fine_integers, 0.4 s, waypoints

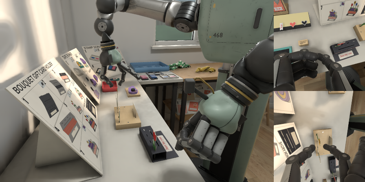R 429 -344 150, -11 7 -99, -86 50 13, 21, tips 0 -20 145, 23 102 129, 0 18 147, -23 102 129. L 526 66 119, 40 -43 -81, -73 -69 0, 0, tips 0 0 145, 23 -11 108, 0 -12 108, -23 -11 108. Base. Camera 788 216 355, -61 -71 -35, -75 66 -1
42885,-34400,15012,15277,-26669,-1761,2056,0,-2005,14471,2303,10229,12914,0,1821,14656,-2303,10237,12925,52561,6553,11853,25503,-11019,8237,0,0,8,14476,2303,-1120,10845,0,-1151,10791,-2303,-1120,10845,0,0,0

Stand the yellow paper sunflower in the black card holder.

42869,-34221,13262,15193,-26678,-1717,2060,0,-1964,14463,2303,10196,12969,0,1774,14652,-2303,10293,12863,52557,6565,11850,25489,-11011,8246,0,0,20,14473,2303,-1128,10860,0,-1137,10775,-2303,-1129,10860,-15,4,3
